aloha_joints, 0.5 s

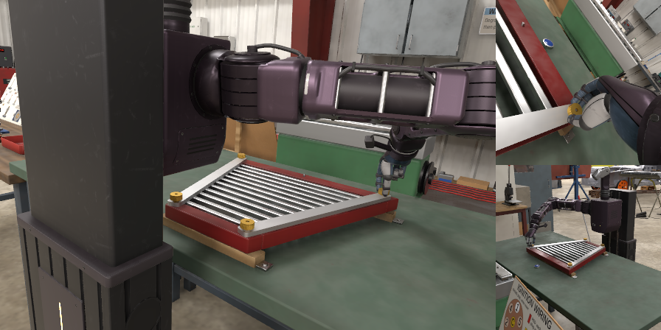R joints 98 75 -112 109 78 -40 16, 485 -287 74, 0 0 -100, 91 41 0, 18, tips 11 23 104, 21 52 105, 4 54 105, -8 36 47, -18 35 43. Torso joints 651. Base. Camera -367 -475 335, 79 56 -27, 59 -80 7
[1.709, 1.307, -1.949, 1.905, 1.353, -0.698, 0.271, 0.22, 0.011, 0.023, 0.104, 0.021, 0.052, 0.105, 0.004, 0.054, 0.105, -0.008, 0.036, 0.047, -0.018, 0.035, 0.043, 0.651, 0.000, 0.000, 0.000]

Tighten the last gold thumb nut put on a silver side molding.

[1.708, 1.306, -1.949, 1.905, 1.350, -0.699, 0.279, 0.50, 0.013, 0.012, 0.104, 0.021, 0.065, 0.105, 0.005, 0.066, 0.105, -0.008, 0.034, 0.052, -0.018, 0.033, 0.047, 0.651, 0.000, 0.000, 0.000]
